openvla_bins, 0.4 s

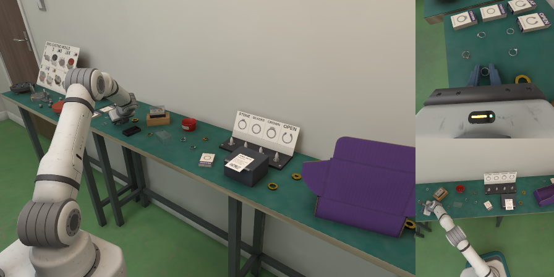R -445 -84 1436, -47 32 83, 75 -34 56, 20. Base. Camera 1442, -3 -87 -50

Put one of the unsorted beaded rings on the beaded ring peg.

128 119 123 129 128 128 39 128 128 128
